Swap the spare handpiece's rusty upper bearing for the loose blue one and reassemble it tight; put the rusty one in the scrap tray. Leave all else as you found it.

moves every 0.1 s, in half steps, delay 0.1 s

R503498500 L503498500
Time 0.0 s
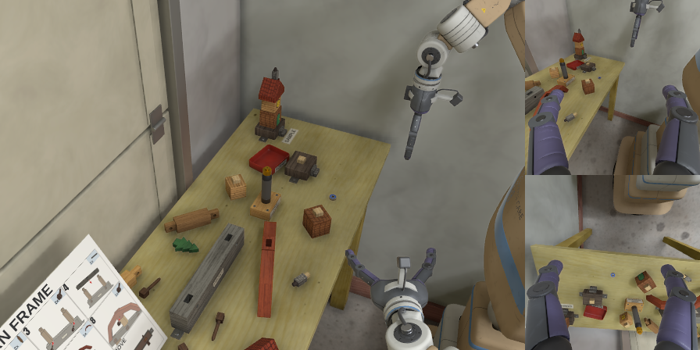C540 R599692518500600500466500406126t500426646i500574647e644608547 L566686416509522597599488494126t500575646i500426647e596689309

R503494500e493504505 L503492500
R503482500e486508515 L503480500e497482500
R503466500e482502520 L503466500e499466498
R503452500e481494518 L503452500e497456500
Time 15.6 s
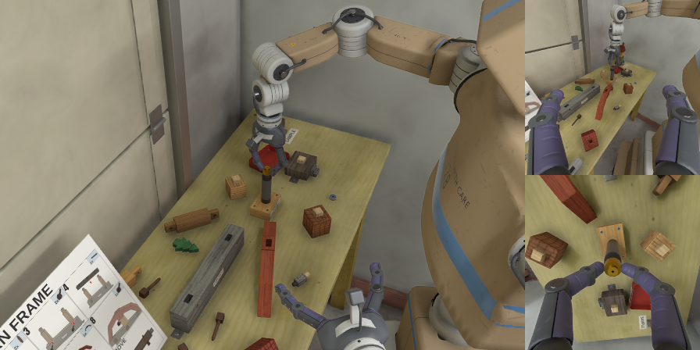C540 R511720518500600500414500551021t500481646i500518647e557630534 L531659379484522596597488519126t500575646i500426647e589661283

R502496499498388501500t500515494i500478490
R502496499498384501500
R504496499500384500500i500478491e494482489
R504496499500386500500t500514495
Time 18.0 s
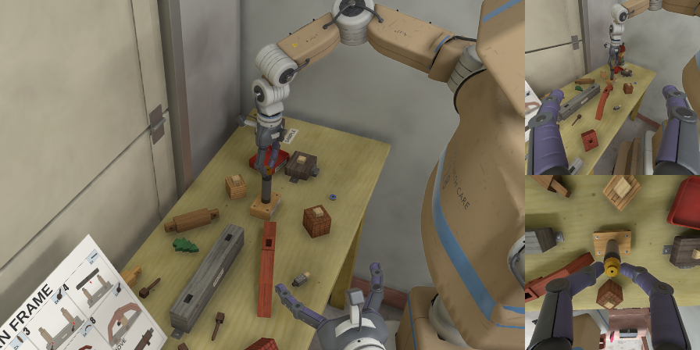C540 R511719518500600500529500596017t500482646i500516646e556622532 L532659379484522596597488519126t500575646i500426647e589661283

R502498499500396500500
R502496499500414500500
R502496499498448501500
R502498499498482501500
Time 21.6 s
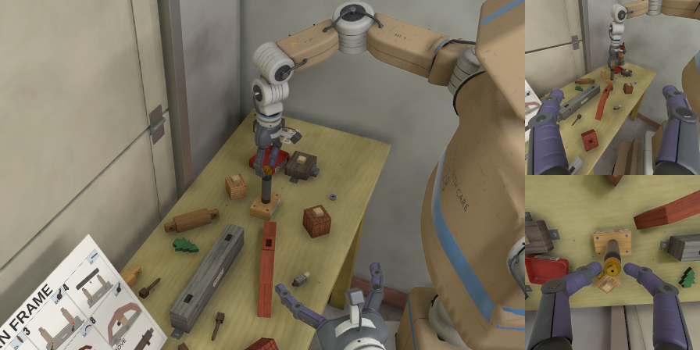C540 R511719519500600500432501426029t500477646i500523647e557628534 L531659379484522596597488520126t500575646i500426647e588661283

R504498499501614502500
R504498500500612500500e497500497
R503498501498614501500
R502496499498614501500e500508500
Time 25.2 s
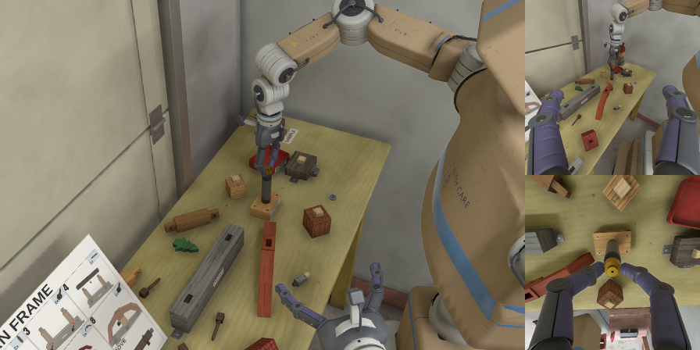C540 R511719518500600500529500596017t500483646i500516646e556622532 L531659379484522596597488519126t500575646i500426647e589661283

R503496501500396500500
R503496501500414500500
R502494499500446500500
R502490499
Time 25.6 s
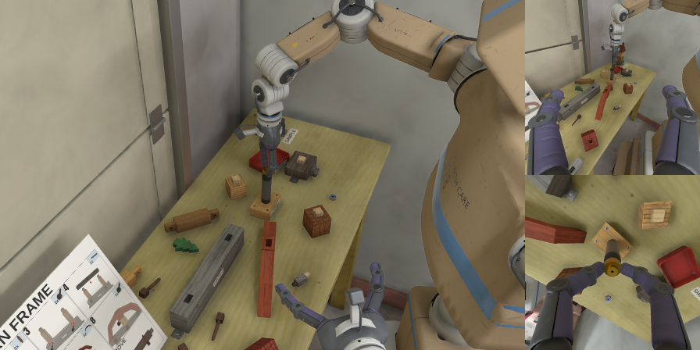C540 R511719518500600500461500592017t500483646i500516646e556620531 L531659379484522596597488519126t500575646i500426647e589661283

hold
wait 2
R504496499
hold
hold
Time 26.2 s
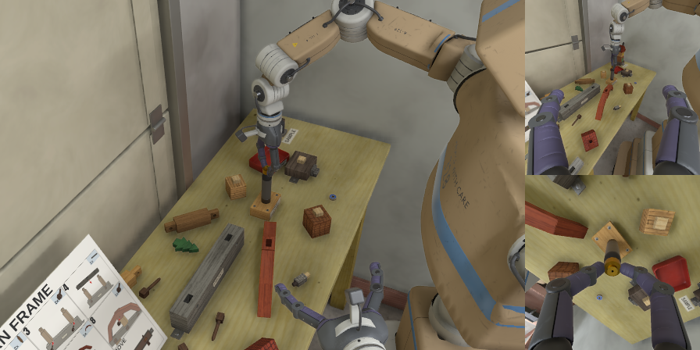C540 R511719518500600500459500591017t500483646i500517646e556620531 L531659379484522596597488519126t500575646i500426647e589661283

hold
R502498499
Ri500478491
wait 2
R502494499500504500500t500511496i500484494
R502490499500508500500t500503499i500495499
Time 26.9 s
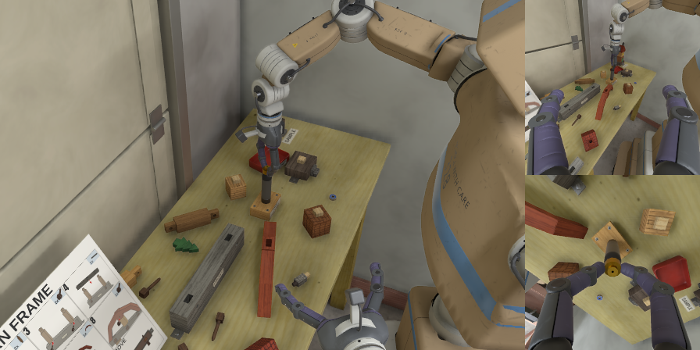C540 R511719518500600500459500591017t500483646i500517646e556620531 L532659379484522596597488519126t500575646i500426647e589661283

R502492499500516500500t500499500i500501500
R502494499500530500500t500497500i500503500
R503494501500564500500t500495500i500504499
R503496501500594500500
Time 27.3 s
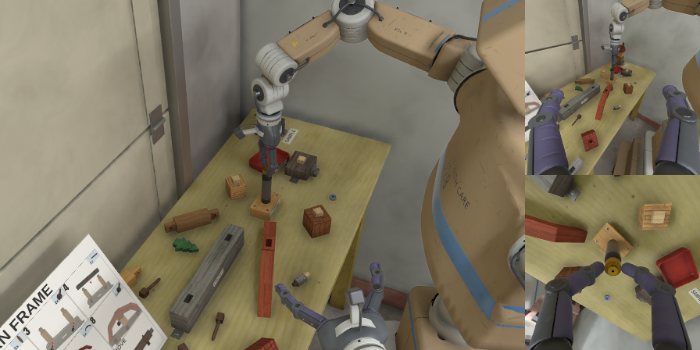C540 R511718518500600500484500599024t500480646i500520647e556621532 L532659379484522596597488519126t500575646i500426647e589661283

R503498501500612500500t500498500
R503500501500614500500t500499500
R504500500501614502500
R504498499501612502500
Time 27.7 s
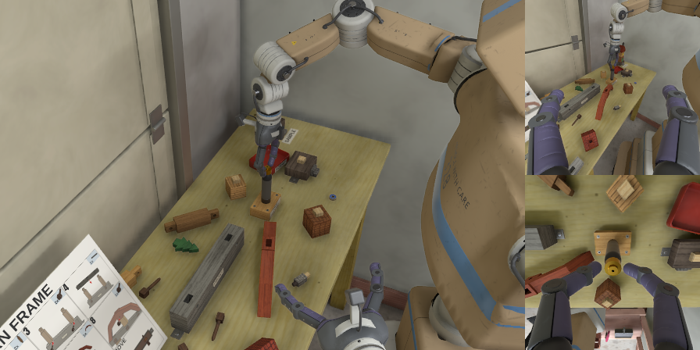C540 R511719518500600500561500579028t500477646i500522646e557625534 L531659379484522596597488519126t500575646i500426647e589661283

R502498499500612500500
R503498501500614500500e496510500
R504498500500614500500e499502496
R502496499500614500500e495496493
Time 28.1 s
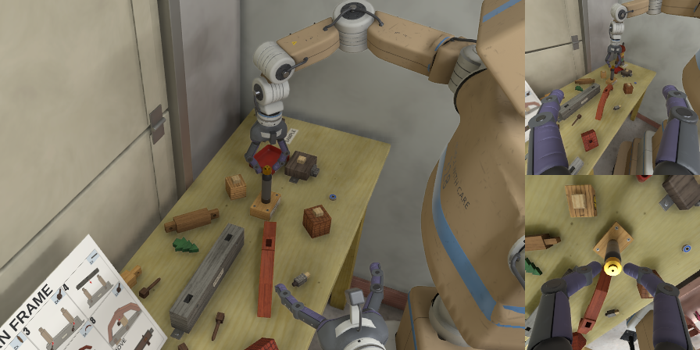C540 R511719518500600500600500509029t500477646i500522646e558627534 L531659379484522596597488519126t500575646i500426647e589661283

R502498499500616500500
R502498499500614500500e494500496
R503498501500616500500
R503498501500614500500e496500495
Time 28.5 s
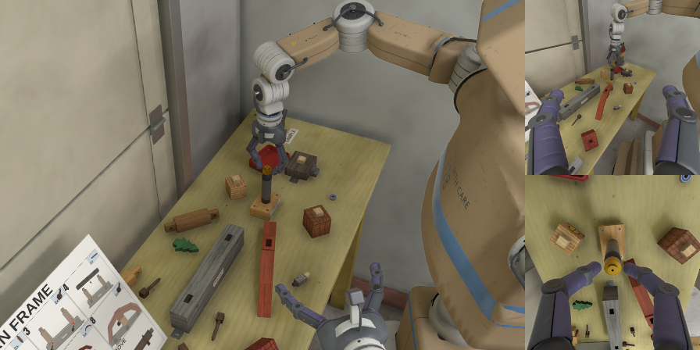C540 R511719518500600500573500432029t500477646i500522646e557628534 L531659379484522596597488519126t500575646i500426647e589661283

R504500500500612500500e495502498
R502498499500616500500e494498496
R502496499498616501500
R503498501500616500500e496500495
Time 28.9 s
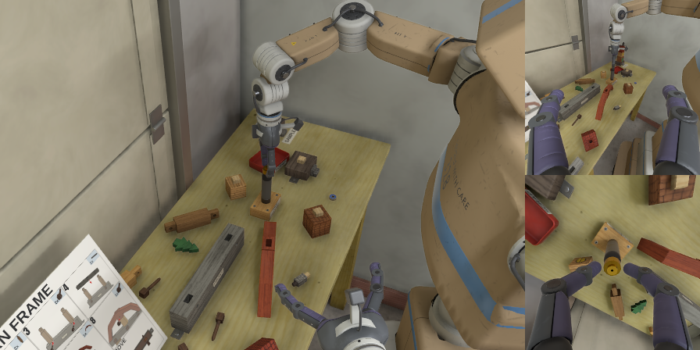C540 R511719518500600500500500400029t500477646i500522646e557628534 L531659379484522596597488520126t500575646i500426647e588661283

R503498501500616500500
R502498499501614502500e497496497
R504500500500614500500
R503496501500612500500e496498495
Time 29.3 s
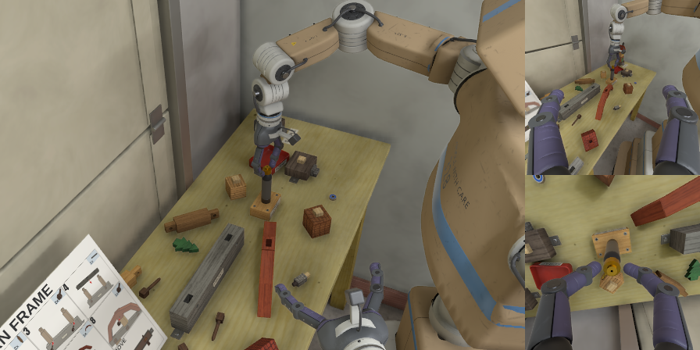C540 R511719518500600500426500433029t500477646i500522646e557628534 L532659379484522596597488519126t500575646i500426647e589661283

R503498501500614500500
R502498499500614500500e494500496
R504500500500618500500
R502496499501612502500e499504498
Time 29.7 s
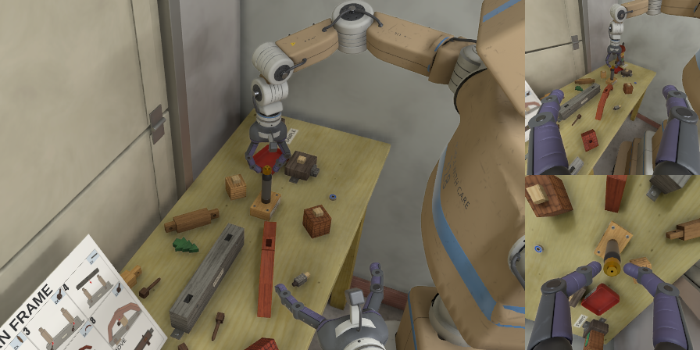C540 R511719518501600500401501510029t500477646i500522646e557628534 L531659379484522596597488520126t500575646i500426647e589661283

R503498501501602502500
R504498500498586501500t500505500i500496500
R504498500498550501500
R503498501500510500500t500505500i500496500
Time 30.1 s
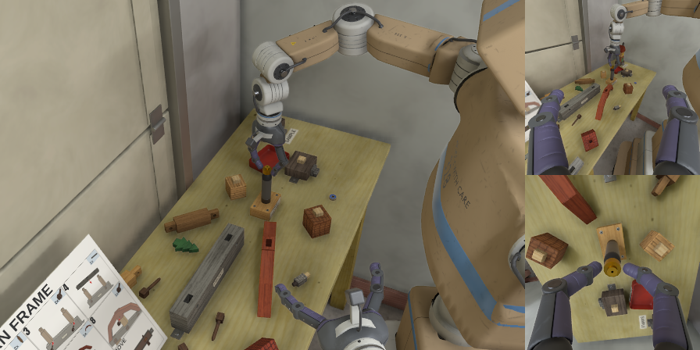C540 R511719518500600500423500564023t500481646i500520646e558630534 L532659379484522596597488519126t500575646i500426647e589661283

R502498499500486500500t500505500i500496500
R502498499500470500500t500501500i500496500
R503496501500438500500t500504499i500496499
R503498501500404500500t500509496i500488495
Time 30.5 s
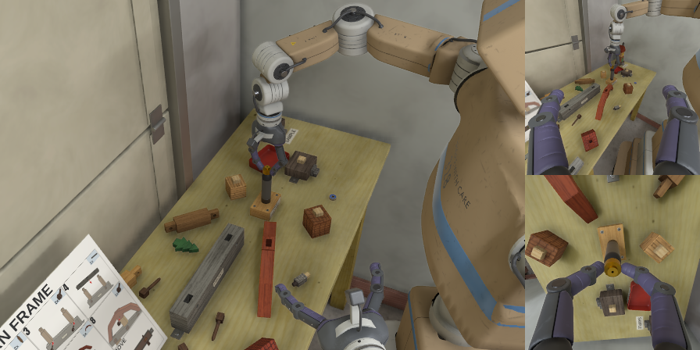C540 R511719518500600500411500545020t500482647i500518647e558629534 L532659379484522596597488519126t500575646i500426647e589661283

R502498499500388500500t500515493i500480491e493480492
R502496499501384502500t500516493i500479491
R503496501501384502500i500479491
R502496499500386500500
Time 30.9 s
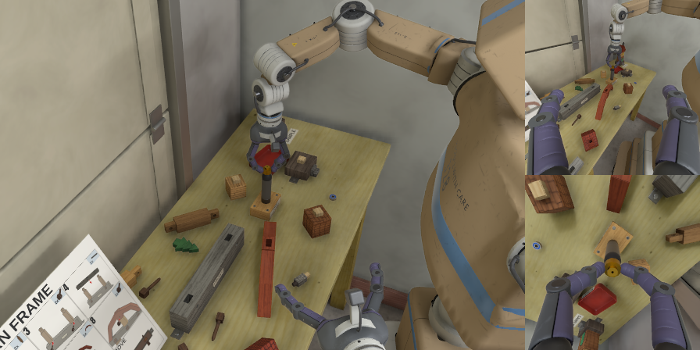C540 R511719518500600500406500465017t500483646i500517646e557626534 L531659379484522596597488520126t500575646i500426647e588661282

R502496499500384500500
R502496499500386500500
R503498501500384500500
R502498499500386500500
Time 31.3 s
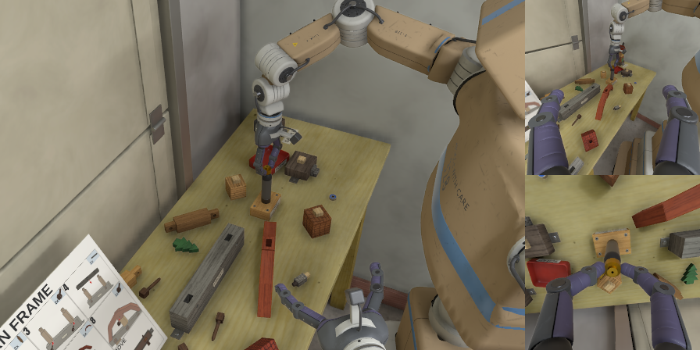C540 R511719518500600500464500407017t500483646i500517646e557623533 L532659379484522596597488519126t500575646i500426647e588661283

R502498499500386500500e496496495
R502496499500386500500e497502499
R502496499500388500500
R502496499500386500500e497502499
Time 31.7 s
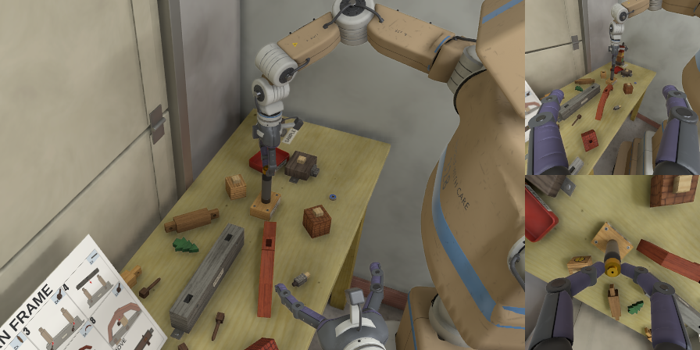C540 R511719518500600500544500410017t500483646i500517646e557622532 L532659379484522596597488519126t500575646i500426647e589661283

R502496499500384500500
R502498499500384500500e497506499
R502498499501386502500
R502498499501386502500e500500500
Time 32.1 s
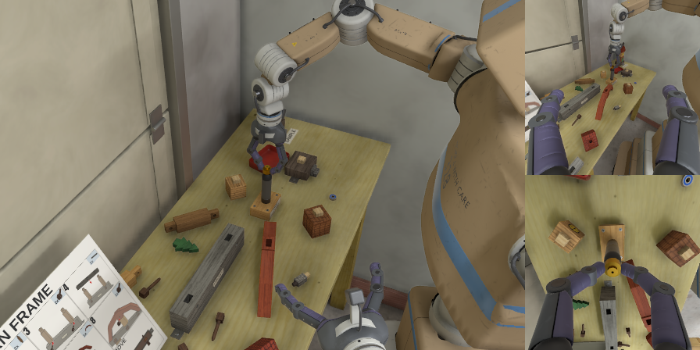C540 R511719518500600500596500471017t500483646i500517646e557622532 L531659379484522596597488519126t500575646i500426647e589661283

R502496499500384500500e496502495
R502496499500386500500
R502496499500384500500e497506497
R504498499500386500500
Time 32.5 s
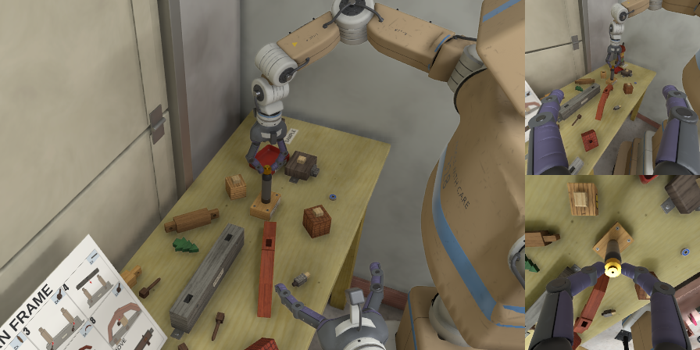C540 R511719518500600500590500543017t500483646i500517646e556622532 L531659379484522596597488519126t500575646i500426647e589661283

R503498501500386500500e497504497
R503496501500384500500
R504496500500386500500e500498500
R502496499500386500500
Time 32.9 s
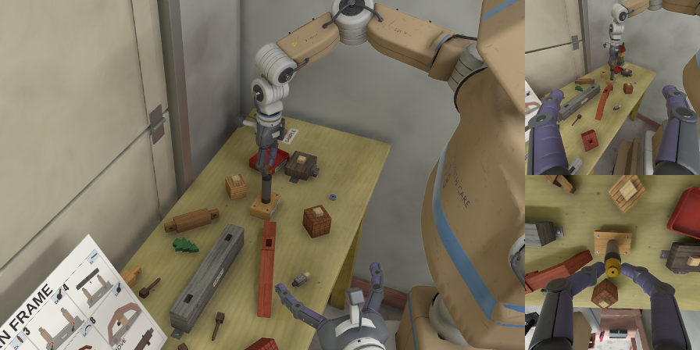C540 R511719518500600500519500598017t500483646i500517646e556622532 L531659379484522596597488520126t500575646i500426647e589661283

R503498501500396500500
R503496501500414500500
R504494500500448500500
R503492501500482500500
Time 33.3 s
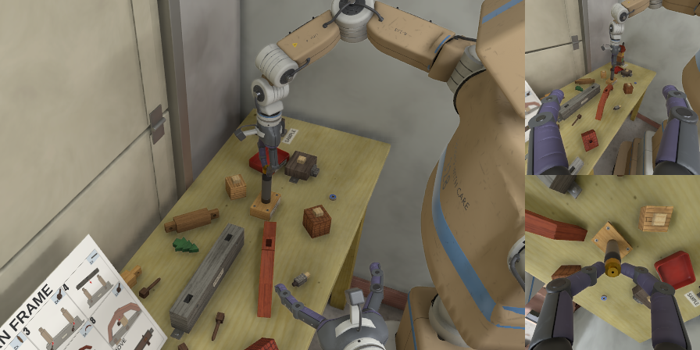C540 R511719518500600500460500591017t500483646i500517646e556620531 L531659379484522596597488519126t500575646i500426647e588661283

hold
R502496499
hold
hold
R503486501
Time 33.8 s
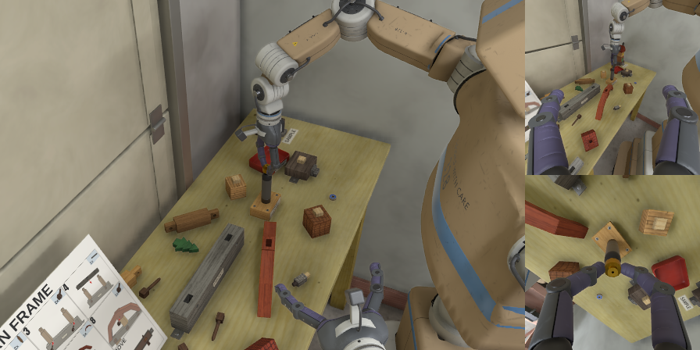C540 R511718518500600500458500591017t500483646i500517646e556619531 L531659379484522596597488519126t500575646i500426647e589661283

R505476502
R509470507500506504500
R512470515501514508500
R517478524502522512500
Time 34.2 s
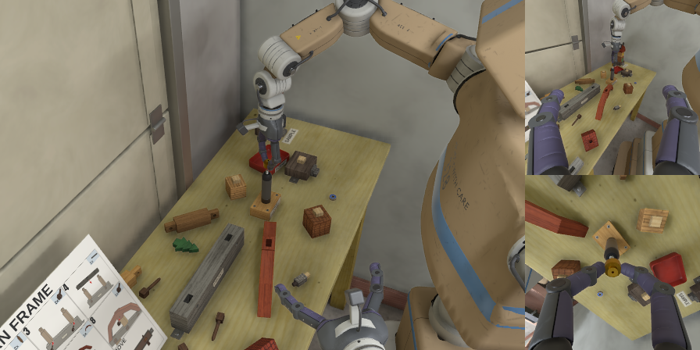C540 R512713520497600501463499593017t500483646i500517646e559616534 L531659379484522596597488519126t500575646i500426647e589661283

R521490528503530514500
R524496530502532516500
R524496530502532516500
R523498528502532516500
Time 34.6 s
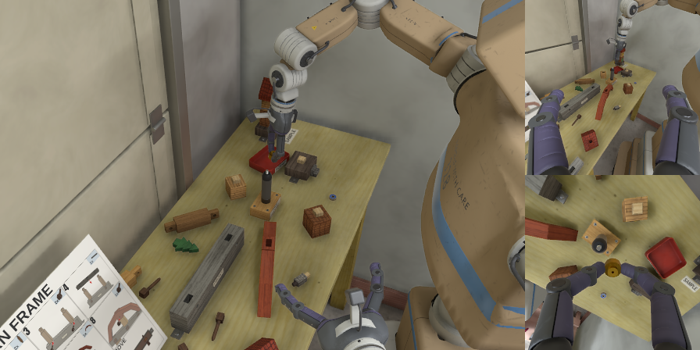C540 R516712526487599504484494599017t500483646i500517646e568617543 L532659379484522596597488519126t500575646i500426647e588661283

R524500530502534518500e544526537
R521500528504532518500
R520504527504532516500
R518508521502532516500
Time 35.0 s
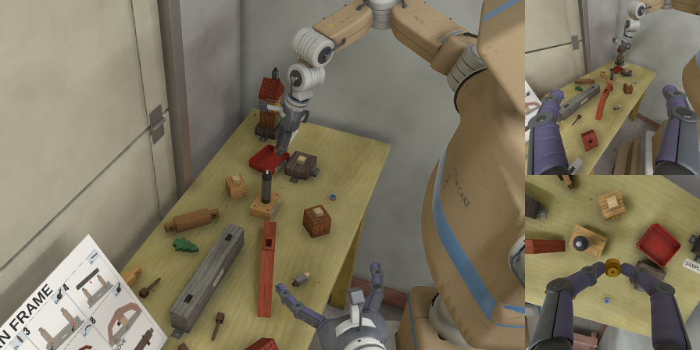C540 R519713532476597511509491599017t500483646i500517646e577621550 L532659379484522596597488519126t500575646i500426647e589661283

R516510520502532516500
R515516518500534511500
R513522517497534503500
R509526514492534496500
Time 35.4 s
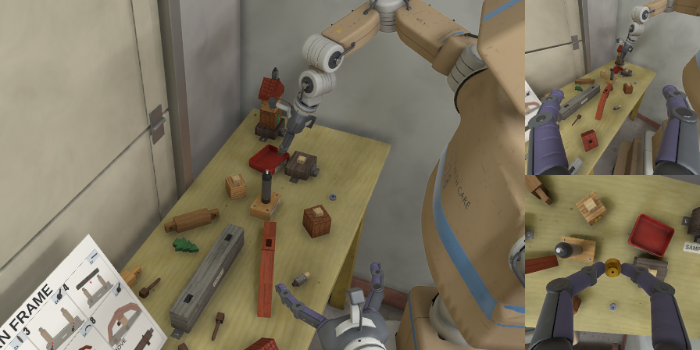C540 R522716536472595517534493594017t500483646i500517646e580624552 L532659379484522596597488519126t500575646i500426647e588661283

R508532510489534493500
R504538505489532493500
R503542503488532491500
R503544501488534491500
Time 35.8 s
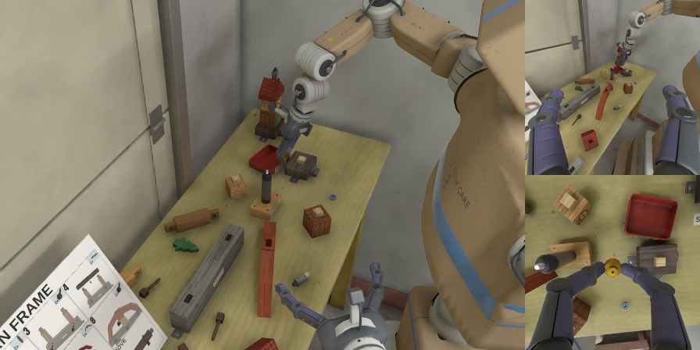C540 R523725538482597515555498583017t500483646i500517646e576628550 L531659379484522596597488520126t500575646i500426647e589661283

R500544500489534493500
R500544500489534493500
R500544500489532493500
R502546499489534493500
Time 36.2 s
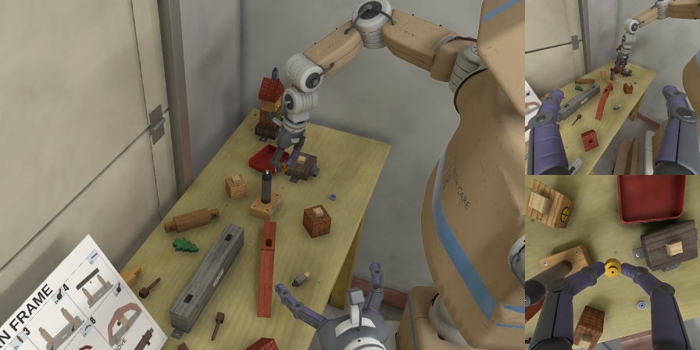C540 R523735538490599510574501567017t500483646i500517646e571633546 L532659379484522596597488520126t500575646i500426647e589661283

R503546501488534491500
R501544502488534491500
R500542500489532493500
R502536499492526495500
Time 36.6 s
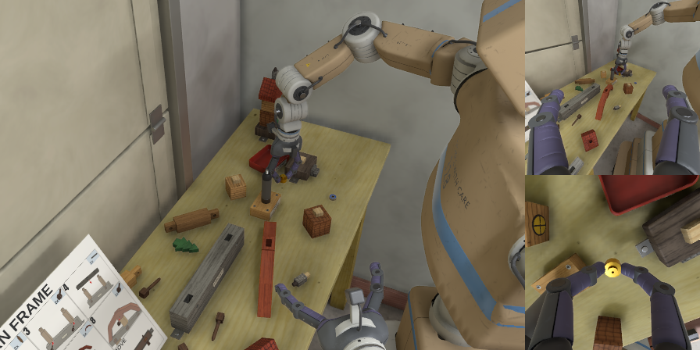C540 R523745538498600503589500546017t500483646i500517646e566641542 L531659379484522596597488520126t500575646i500426647e589661283

R503526501495518498500
R503512501497510499500
hold
hold
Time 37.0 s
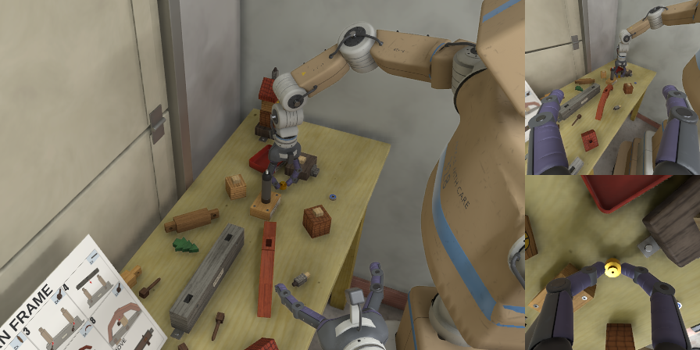C540 R523749538500600500592500538017t500483646i500517646e565644540 L532659379484522596597488519126t500575646i500426647e589661283

hold
R502500499
R502502499
R502504499
R502504499
R502504499
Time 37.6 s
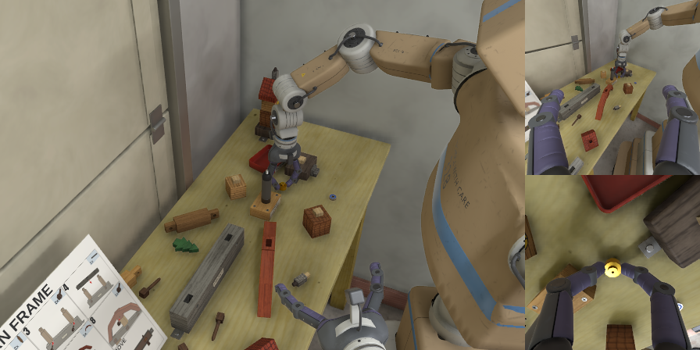C540 R523751538500600500592500538017t500483646i500517646e565645539 L532659379484522596597488520126t500575646i500426647e589661283

R503504501
R503504501
R502504499
R502504499
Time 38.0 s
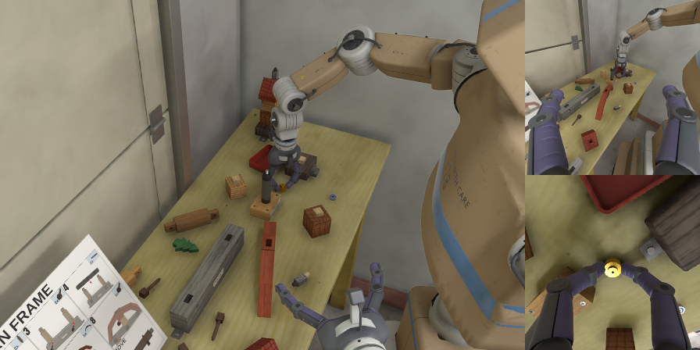C540 R523752538500600500592500538017t500483646i500517646e564646539 L532659379484522596597488519126t500575646i500426647e589661283

R502496499
hold
hold
hold
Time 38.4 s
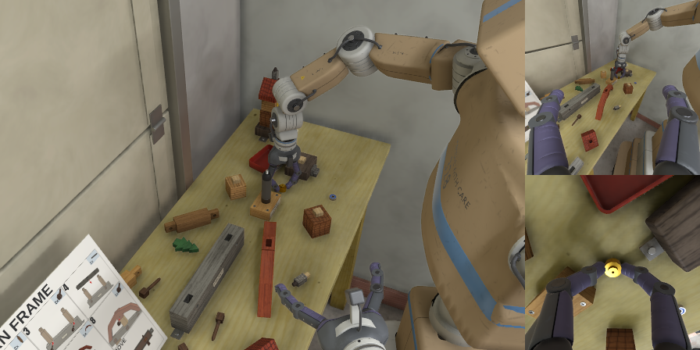C540 R523752538500600500592500538017t500484645i500517646e564646539 L531659379484522596597488520126t500575646i500426647e589661283

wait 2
Rt500512495i500481492
R502498499t500505498i500492497
Rt500499500i500501500
Rt500497500i500503500
Rt500496500i500503500
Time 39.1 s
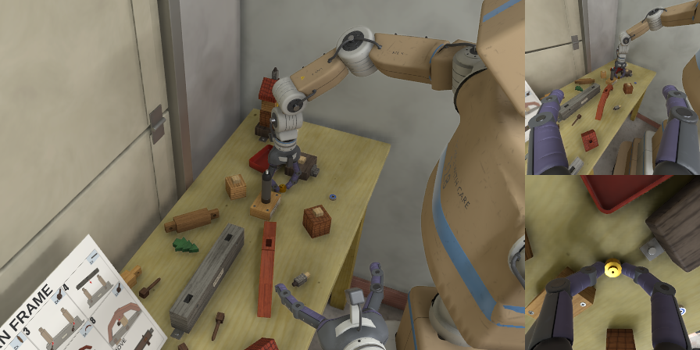C540 R523752538500600500592500538019t500483646i500518646e564646539 L532659379484522596597488519126t500575646i500426647e589661283

hold
Rt500496500i500503500
R504488499501500502500t500493500i500506500
R504476499502498506500t500493500
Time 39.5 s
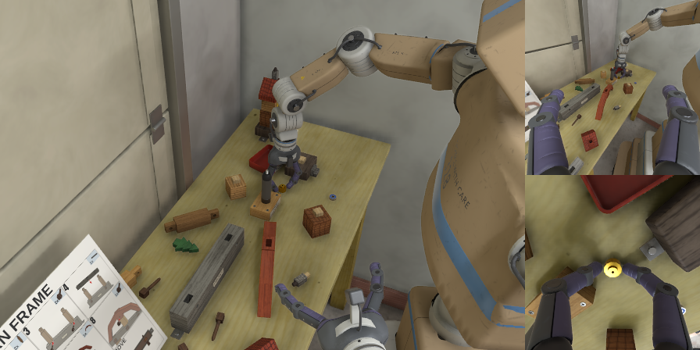C540 R523752538500600501592500538029t500476646i500522646e565645539 L531659379484522596597488519126t500575646i500426647e589661283

R504452499506492511500t500496500
R504428499512488515500t500499500
R504406499513484519500
R506394498516482522500
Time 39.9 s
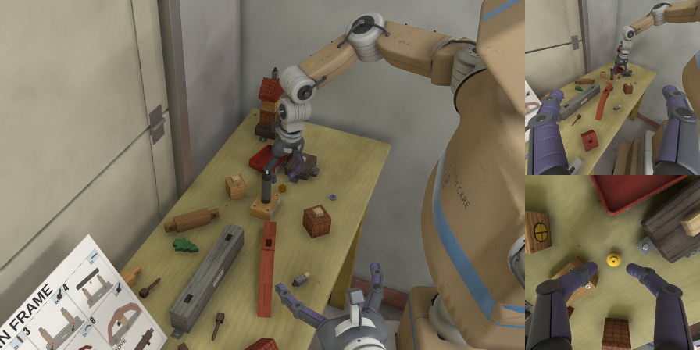C540 R523738538489599507589507546037t500472646i500526646e572636547 L532659379484522596597488519126t500575646i500426647e589661283

R504392494517480524500
R498396488517480524500
R484414468517478513500
R469440443517474500500
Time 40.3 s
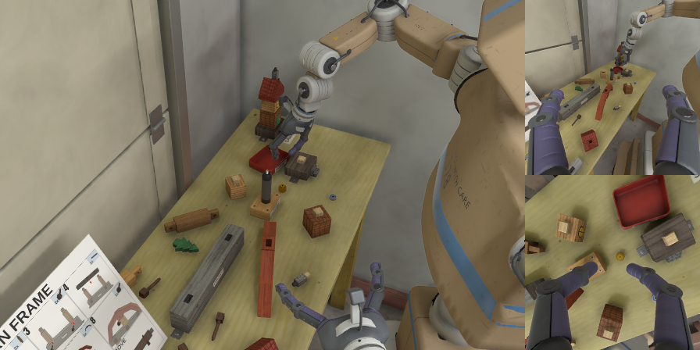C540 R521717535472595516579513560037t500472646i500526646e580628552 L532659379484522596597488519126t500575646i500426647e589661283

R455470423516472490500e410470439
R449492414513474484500e396478419
R462522437509484488500e419506432
R482548462504492494500
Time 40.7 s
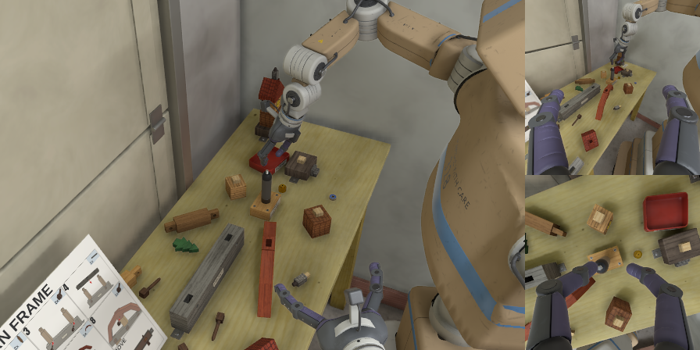C540 R512716520477595521568501573037t500473646i500526646e562625539 L531659379484522596597488520126t500575646i500426647e588661283

R498550488
R502538499
R503518503
hold
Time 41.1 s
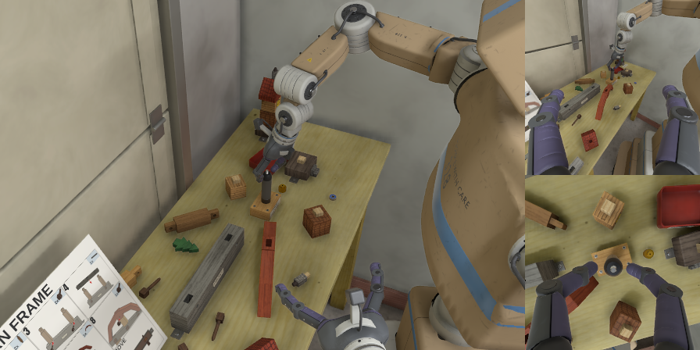C540 R511724518477595521567500574037t500473646i500526646e559630536 L532659379484522596597488520126t500575646i500426647e589661283

hold
Rt500503500i500497500
Rt500504500i500496500
hold
Rt500504501i500496501
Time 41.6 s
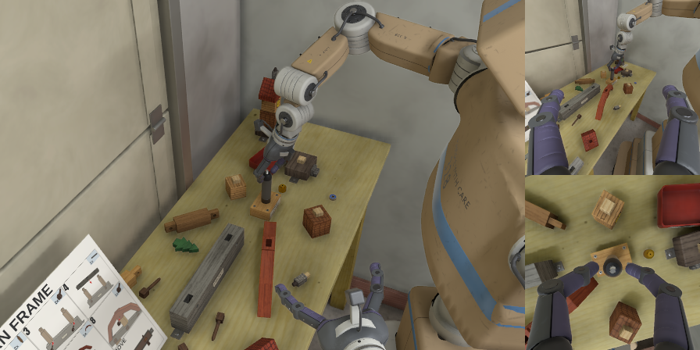C540 R511724518477595521567500574031t500476646i500524646e559630536 L532659379484522596597488519126t500575646i500426647e589661283

Rt500504501i500496501
Rt500504500i500496500
Rt500506500i500494500
Rt500501500i500499500
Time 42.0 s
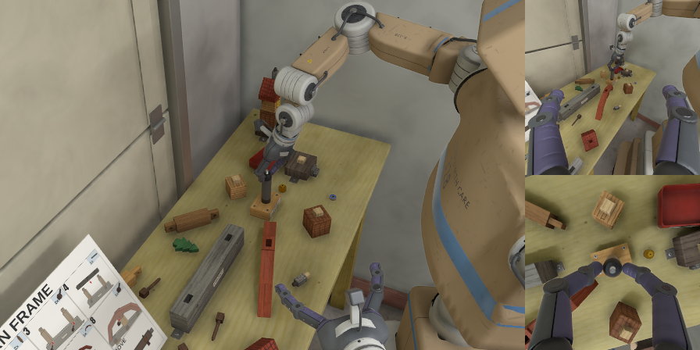C540 R511724518477595521567500574024t500480646i500520647e559630536 L531659379484522596597488519126t500575646i500426647e589661283

Rt500505498i500493497
Rt500509496i500486494
Rt500513495i500481492
Ri500482493
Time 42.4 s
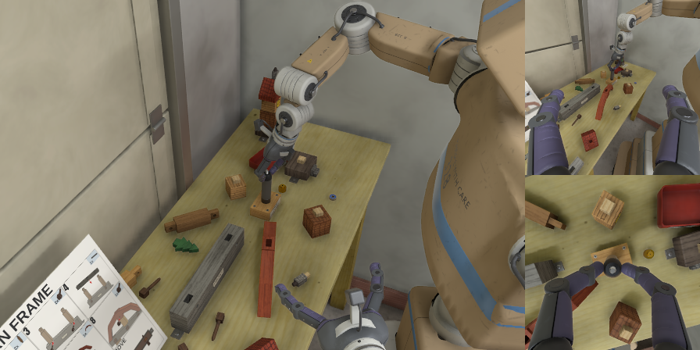C540 R511724518477595521567500574021t500481646i500518646e559630536 L531659379484522596597488519126t500575646i500426647e589661283

hold
hold
R502486499
R503472501
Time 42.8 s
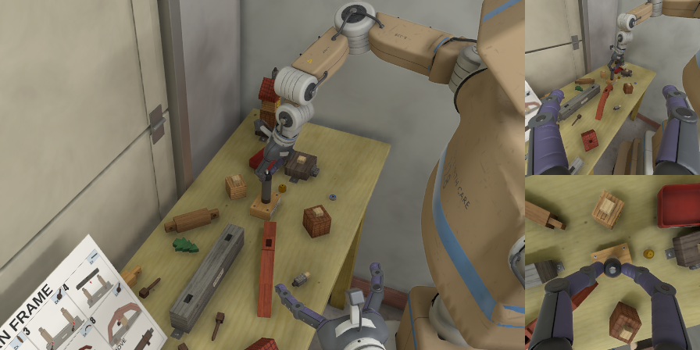C540 R511723518477595521567500574020t500482646i500518646e559629536 L531659379484522596597488519126t500575646i500426647e589661283

R506448504
R516434509
R549448529499504498500
R580474549500506500500e558478549
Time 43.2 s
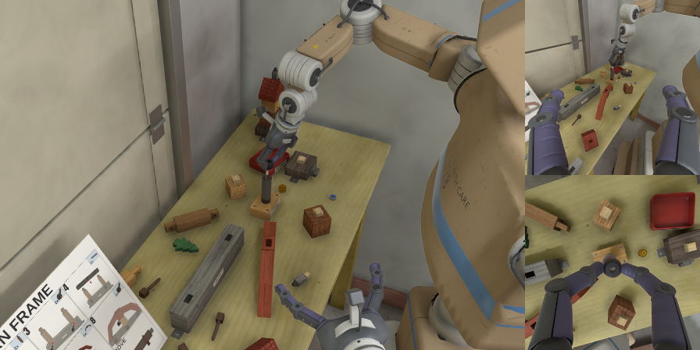C540 R515713521477595521568500573020t500481646i500518646e564624541 L531659379484522596597488519126t500575646i500426647e589661283

R597492560500508500500e576484557
R599498562499510498500e585496556
R599500562499510498500e591508552
R597500560500508500500
